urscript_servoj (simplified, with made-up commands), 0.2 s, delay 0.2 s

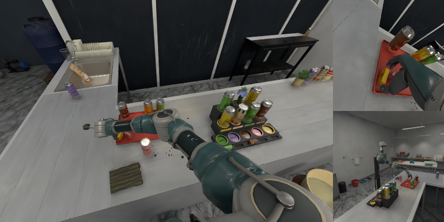R joints 66 5 -94 56 34 -74 101, 660 8 49, 1 0 -100, 82 -57 0, 63, tips 15 8 124, 24 86 126, 7 85 126, -10 41 66, -22 39 60. Torso joints 895. Base. Head -28 46. Camera 126 -40 717, 61 -32 -72, -47 -88 0
servoj([1.1434, 0.0950, -1.6450, 0.9754, 0.5853, -1.2966, 1.7586])
rq_move(88)
set_thumb([0.015, 0.008, 0.124])
set_index([0.024, 0.086, 0.126])
set_middle([0.007, 0.085, 0.126])
set_ring([-0.010, 0.041, 0.066])
set_little([-0.022, 0.039, 0.060])
set_torso([0.895])
set_base([0.000, 0.000, 0.0000])
set_head([-0.4883, 0.8030])

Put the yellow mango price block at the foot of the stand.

servoj([1.1150, 0.0725, -1.6511, 0.9180, 0.5677, -1.2562, 1.7606])
set_middle([0.007, 0.086, 0.126])
set_ring([-0.010, 0.041, 0.065])
set_little([-0.021, 0.039, 0.059])
set_base([0.000, 0.000, 0.0001])
set_head([-0.4906, 0.8034])
